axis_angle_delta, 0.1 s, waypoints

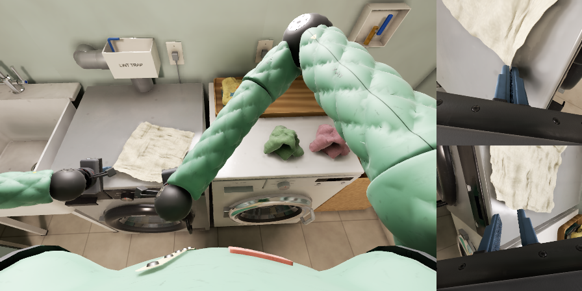R 422 157 82, 63 22 -75, 73 15 66, 26. L 483 420 25, 61 0 -79, -79 0 -61, 2. Base. Head 0 56. Camera 132 8 723, 55 0 -83, 0 -100 0

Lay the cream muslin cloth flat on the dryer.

right position: -1.4 0.9 -1.0; rotation: -0.11 -0.59 0.80 9.7; gripper: 2.5
left position: 0.0 0.0 0.1; rotation: 0.92 -0.37 0.12 0.4; gripper: 0.0
base: 0.0 0.0 0.0
head: -0.1 -0.2
